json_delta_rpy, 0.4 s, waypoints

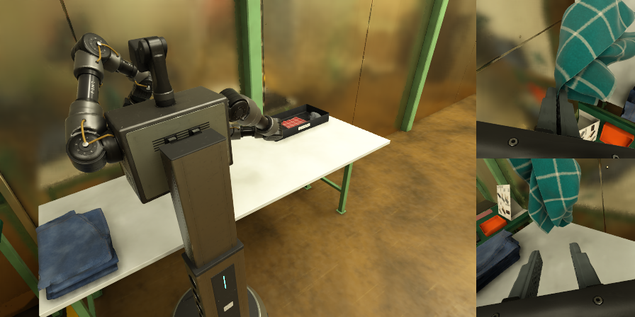R 436 -115 279, 60 75 -27, 76 -64 -10, 38. L 555 30 449, 63 33 -71, -77 40 -50, 2. Base. Camera -792 282 964, 71 -45 -54, -58 -81 -7

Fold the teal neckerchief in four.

{"right": {"position": {"x": 6.7, "y": 44.2, "z": -20.0}, "rotation": {"roll": 7.1, "pitch": -5.2, "yaw": -12.0}}, "left": {"position": {"x": -0.5, "y": 0.4, "z": 0.2}, "grip": 0.01}, "base": {"forward": 0.1, "left": 0.0, "turn_left": 0.0}}
